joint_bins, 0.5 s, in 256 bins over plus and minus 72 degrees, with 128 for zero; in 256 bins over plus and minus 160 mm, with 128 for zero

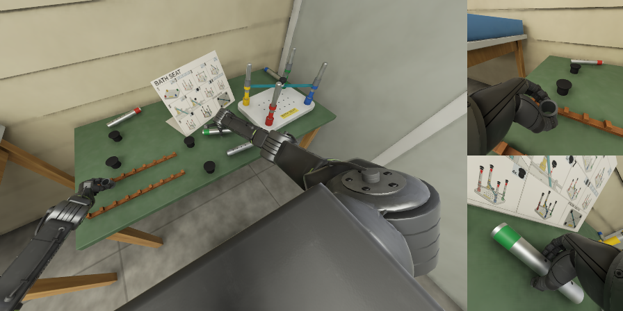R joints 47 21 -47 48 17 -52 50, 676 -269 19, 1 0 -100, 93 -38 1, 45, tips 13 11 105, 18 68 105, 3 68 105, -11 68 103, -23 70 91. L joints 25 50 -46 93 13 -37 109, 593 280 75, 44 -51 -74, -76 -65 0, 28, tips 13 -18 105, 20 -58 105, 6 -59 105, -8 -35 47, -18 -35 43. Torso joints 654. Base. Camera 116 -35 652, 49 -28 -82, -49 -87 0

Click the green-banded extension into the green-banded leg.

128 128 128 128 128 128 128 82 128 134 128 128 122 128 128 122 128 128 121 128 128 120 128 128 128 128 128 128 128 128 43 128 128 128 128 128 128 128 128 128 128 128 128 128 128 128 128 128 128 128
